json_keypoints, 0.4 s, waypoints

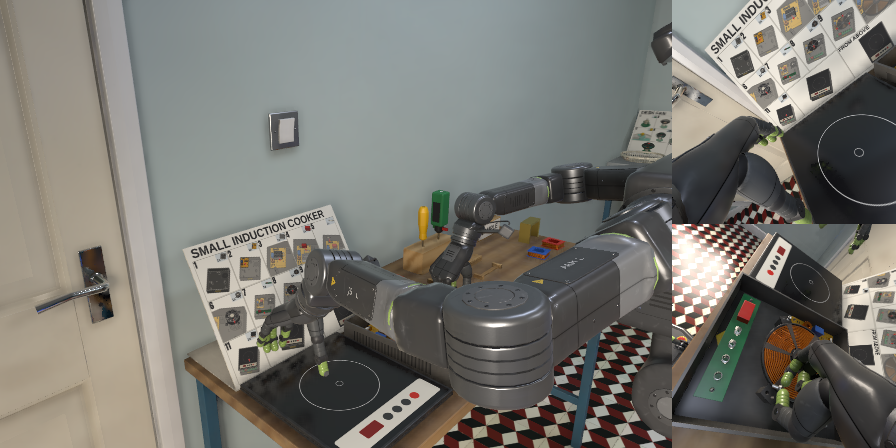R 420 26 81, -8 -19 -98, 17 97 -20, 0, tips 18 35 106, 19 54 108, 7 44 67, -10 41 60, -22 40 55. L 453 470 134, 0 0 -100, -100 -1 0, 96, tips 15 12 123, 21 -106 124, 4 -106 125, -13 -107 122, -28 -104 102. Base. Camera -135 940 627, 69 -65 -32, -69 -72 -2
{"right": {"points": [429.1, 48.5, 198.5, 418.3, 16.5, 83.0, 421.7, 35.8, 79.0], "thumb": [17.6, 35.3, 106.1], "index": [19.1, 54.4, 107.7], "middle": [6.6, 43.7, 67.0], "ring": [-9.6, 40.9, 59.8], "little": [-21.7, 39.9, 54.6]}, "left": {"points": [452.8, 470.5, 253.6, 395.3, 470.0, 133.3, 511.3, 470.9, 133.8], "thumb": [15.1, 12.0, 123.1], "index": [21.1, -105.7, 124.2], "middle": [4.0, -106.2, 125.3], "ring": [-12.5, -106.9, 121.5], "little": [-28.1, -104.4, 102.2]}, "base": [0.0, 0.0, 0.000]}

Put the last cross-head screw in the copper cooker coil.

{"right": {"points": [411.7, 54.6, 198.2, 414.7, 13.0, 85.3, 422.7, 30.7, 80.7], "thumb": [17.7, 37.4, 105.0], "index": [19.5, 51.9, 106.4], "middle": [6.6, 43.8, 67.2], "ring": [-9.8, 39.9, 60.6], "little": [-20.8, 40.0, 54.4]}, "left": {"points": [453.5, 469.9, 253.6, 395.4, 470.0, 133.7, 511.4, 470.0, 133.6]}, "base": [-0.2, 0.3, 0.000]}
